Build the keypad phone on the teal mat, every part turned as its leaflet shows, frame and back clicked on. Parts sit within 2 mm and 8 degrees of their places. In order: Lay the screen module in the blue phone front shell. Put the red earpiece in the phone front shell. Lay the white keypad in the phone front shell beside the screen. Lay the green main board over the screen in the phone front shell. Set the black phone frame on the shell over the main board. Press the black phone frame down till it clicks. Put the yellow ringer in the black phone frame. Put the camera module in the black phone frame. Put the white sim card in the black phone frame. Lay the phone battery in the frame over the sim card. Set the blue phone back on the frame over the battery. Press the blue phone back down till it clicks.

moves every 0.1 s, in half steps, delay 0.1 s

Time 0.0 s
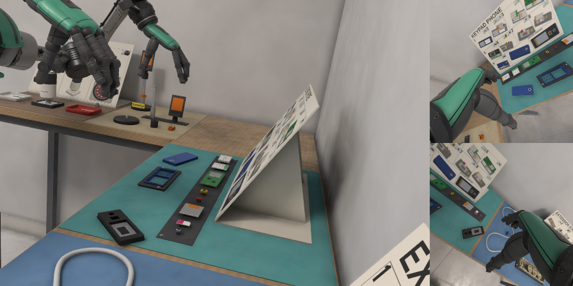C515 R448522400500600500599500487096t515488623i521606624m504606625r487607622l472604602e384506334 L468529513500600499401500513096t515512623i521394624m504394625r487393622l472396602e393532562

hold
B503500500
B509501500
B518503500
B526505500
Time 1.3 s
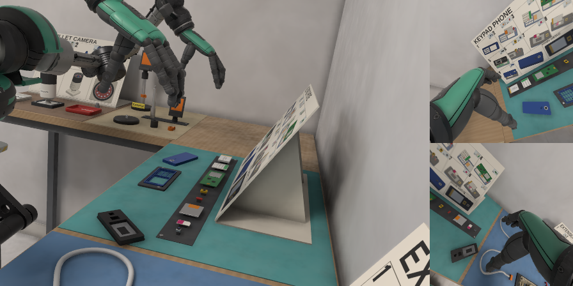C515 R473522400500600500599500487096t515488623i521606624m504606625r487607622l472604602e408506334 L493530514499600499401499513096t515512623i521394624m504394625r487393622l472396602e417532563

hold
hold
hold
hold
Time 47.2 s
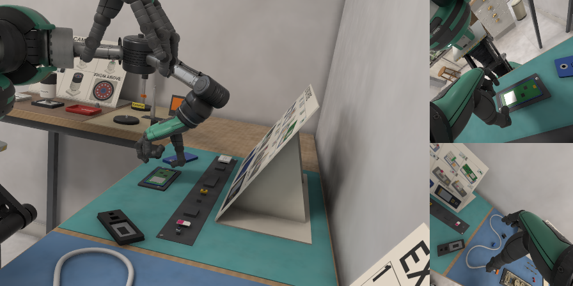C515 R470509386500600500599500487096t515488623i521606624m504606625r487607622l472604602e401504330 L477576464502600504599499488033t515486610i516419611m506456574r490460566l478461559e450517518

L484492388497458501500e508500448
L485498386497458501500
L485506386496458499500
L485510386496456499500
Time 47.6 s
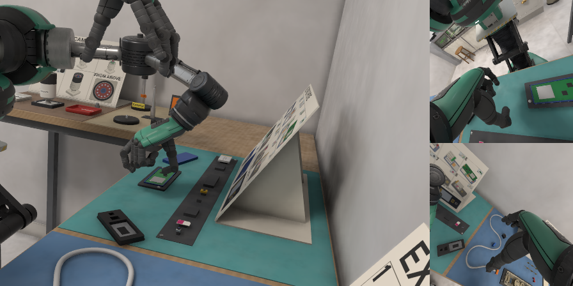C515 R470509385500600500599500487096t515488623i521606624m504606625r487607622l472604602e401505330 L474574439500600503598499519035t515488611i516418612m506456574r490460566l478461559e452517506

L484514388496456499500e501510449
L486520391496458499500e500508447
L487526406496466499500e498510453
L490530426496472499500
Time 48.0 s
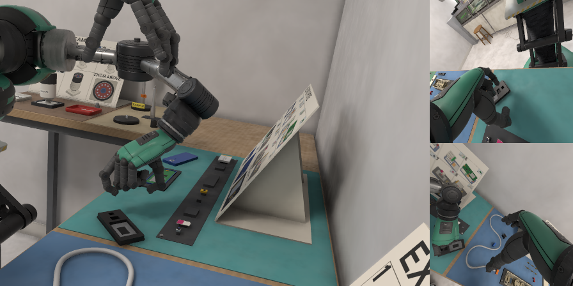C515 R470509386500600500599500487096t515488623i521606624m504606625r487607622l472604602e401505330 L470577416500600502588499548035t515488611i516418612m506456574r490460566l478461559e452520495

L495528454496482499500
L497524478498490499500
L500514494
L499506497
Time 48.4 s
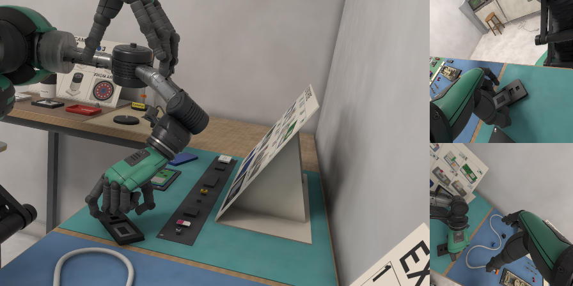C515 R470509385500600500599500487096t515488623i521606624m504606625r487607622l472604602e401505330 L468582405500600501580500559035t515488611i516418612m506456574r490460566l478461559e452523489

hold
hold
L500510500
L498520499
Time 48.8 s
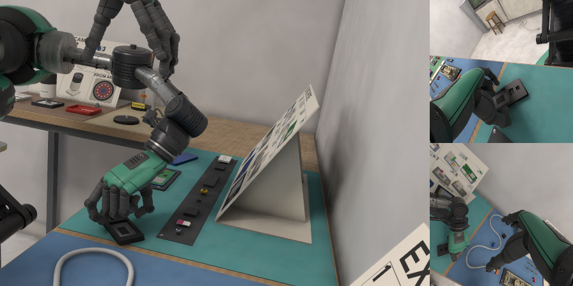C515 R470509385500600500599500487096t515488623i521606624m504606625r487607622l472604602e401505330 L468583405500600500580500560035t515488611i516418612m506456574r490460566l478461559e452523489

L498522499
L500514500t500497496i500503496
L499508502t501495496i501505496
Li501505497
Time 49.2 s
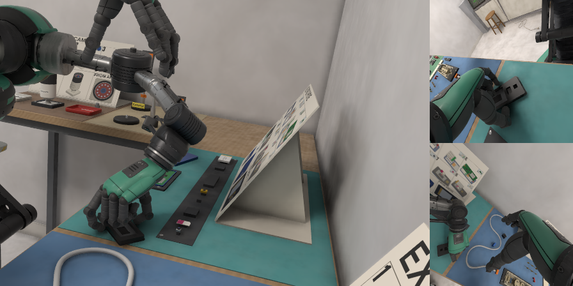C515 R470509385500600500599500487096t515488623i521606624m504606625r487607622l472604602e401505330 L468587404500600500580500560035t515487611i516419612m506456574r490460566l478461559e451525488

Lt501496499i501504499
Lt500496500i500502500
Lt500496499i500503499m500500499r500500499
Lt500494498i500506498m500500497r500500497l501500498
Lt500492498i501509497
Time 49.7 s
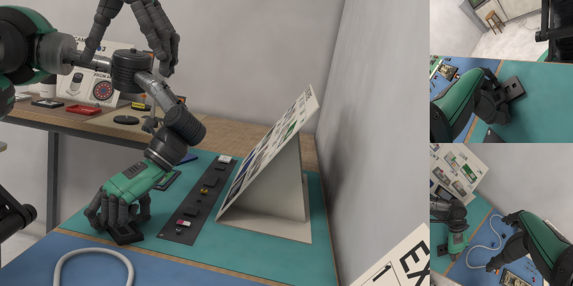C515 R470509385500600500599500487096t515488623i521606624m504606625r487607622l472604602e401505330 L468587405500600500580500560026t516481607i516424608m506456574r490460566l478461559e451526489

L500498500i501508498m500500497r500500497l501499497
L500492500500498500500t501492498i501508498m500500497r500500497
L501484504500496500500m500500497r500500497l501499498
L502474518500484500500m500500497r500500497l500500498
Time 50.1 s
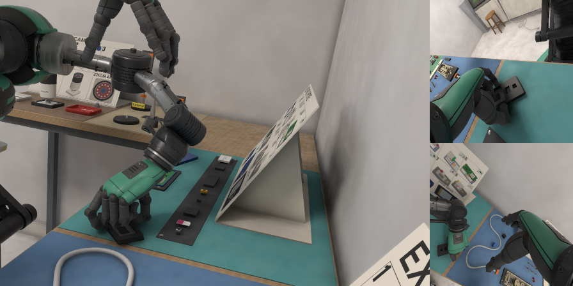C515 R470509385500600500599500487096t515488623i521606624m504606625r487607622l472604602e401505330 L468587405500600500580500560026t516481607i516425607m506456571r490460563l479460556e451525489

L506466532500468500500e506468566
L507464551500448500500m500500497r500499497l500500498e503460601
L508468568500432500500e493456623
L509476577500426500500m500500497r500499498l500499498e481458627
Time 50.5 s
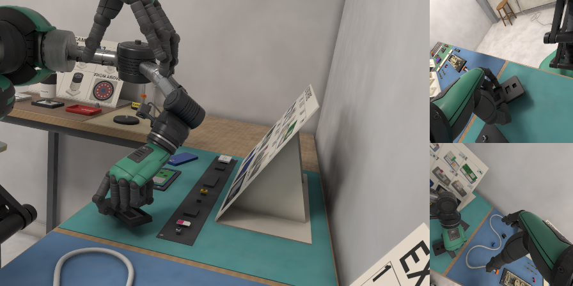C515 R470509385500600500599500487096t515488623i521606624m504606625r487607622l472604602e401505330 L470581411500600501565499576026t516481607i516425607m506456567r490460559l479460554e453520501

L509482577499424502500e470454615
L507488575499424502500m500499498r500499498l500499498e462450601
L508488573499424502500e457446586
L507492575499424502500e453440572
